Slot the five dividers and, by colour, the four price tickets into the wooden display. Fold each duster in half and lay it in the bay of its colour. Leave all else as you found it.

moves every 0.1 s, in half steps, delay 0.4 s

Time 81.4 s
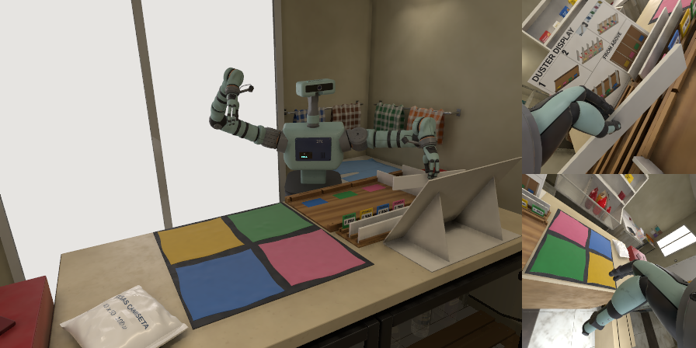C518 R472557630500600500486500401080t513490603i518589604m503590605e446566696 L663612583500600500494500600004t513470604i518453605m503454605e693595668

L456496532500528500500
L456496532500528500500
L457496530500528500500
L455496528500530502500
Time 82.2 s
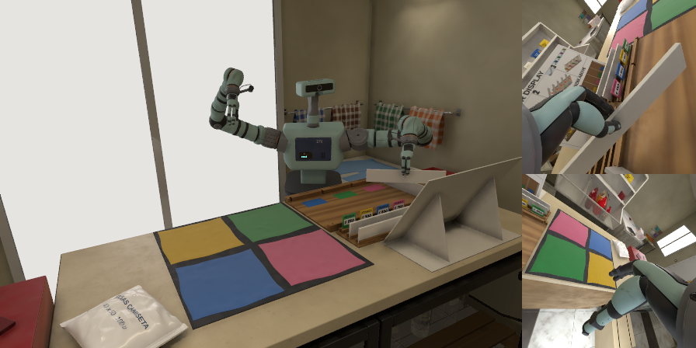C518 R472557630500600500486500401080t513490603i518589604m503590605e446566696 L644612596500600499534500594004t513470604i518453605m503454605e695594672

L455500524500530502500e487526475
L457502522500528500500
L461504520500526500500
L465504518500526500500
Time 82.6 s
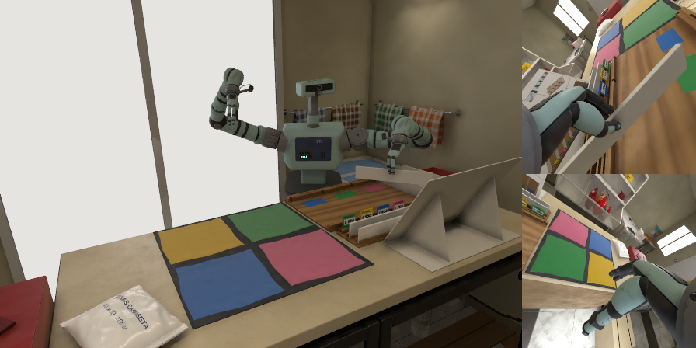C518 R472557630500600500486500401080t513490603i518589604m503590605e446566696 L633612601500600500556500583004t513470604i518453605m503454605e694596670

L473502517500524500500
L477504513500522502500
L484504509500520502500
L488504507502518500500
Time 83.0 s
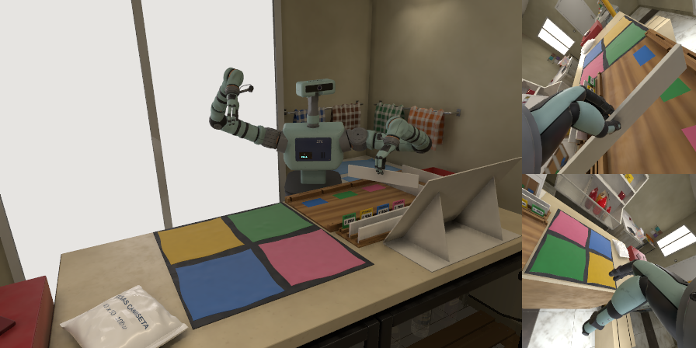C518 R472557630500600500486500401080t513490603i518589604m503590605e446566696 L624614606500600500572500570004t513470604i518453605m503454605e691600665

L492504506500516500500
L496506506500516500500
L500510504500514500500
L500514504498512500500
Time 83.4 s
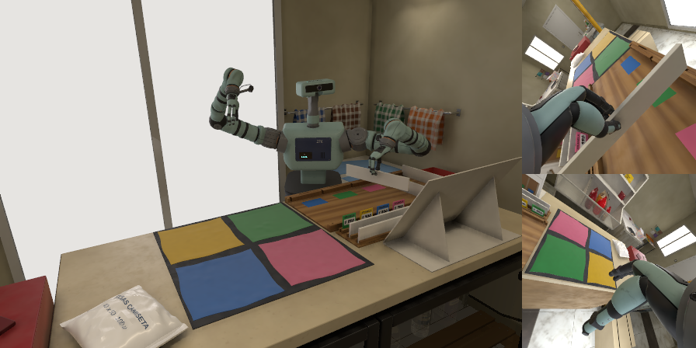C518 R472557630500600500486500401080t513490603i518589604m503590605e446566696 L619615608500600500582500557004t513470604i518453605m503454605e689603662

L500520502498512500500
L500524502500510502500
L500526502498510502500
L500524502498510500500
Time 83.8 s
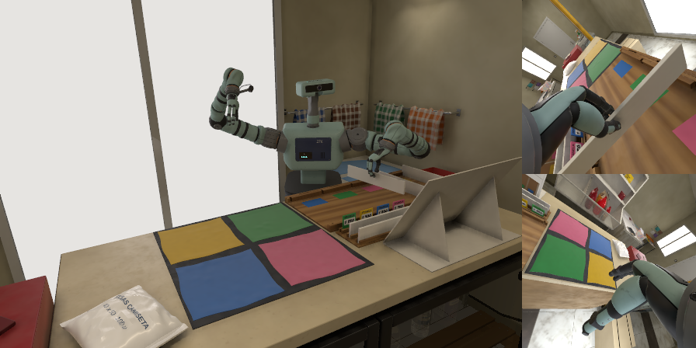C518 R472557630500600500486500401080t513490603i518589604m503590605e446566696 L618618608500600500588500547004t513470604i518453605m503454605e688606661

L502514504
hold
L500496502
hold
